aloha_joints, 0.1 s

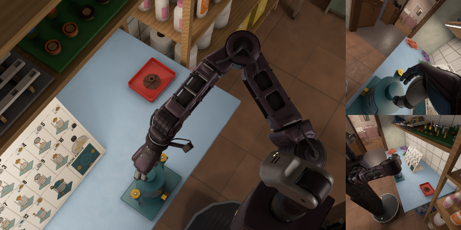R joints 111 27 -113 117 103 -34 -2, 393 60 207, 0 0 -100, 9 100 0, 36, tips 13 15 104, 20 64 106, 5 63 105, -8 34 55, -18 33 50. Torso joints 681. Base. Camera 160 277 1305, 24 -33 -91, -81 -59 1
[1.940, 0.480, -1.966, 2.041, 1.795, -0.591, -0.035, 0.44, 0.013, 0.015, 0.104, 0.020, 0.064, 0.106, 0.005, 0.063, 0.105, -0.008, 0.034, 0.055, -0.018, 0.033, 0.050, 0.681, 0.000, 0.000, 0.000]

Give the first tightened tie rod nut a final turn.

[1.848, 0.513, -1.863, 1.975, 1.968, -0.726, -0.385, 0.44, 0.012, 0.015, 0.104, 0.020, 0.064, 0.105, 0.005, 0.063, 0.105, -0.009, 0.034, 0.055, -0.018, 0.032, 0.050, 0.681, 0.000, 0.000, 0.000]
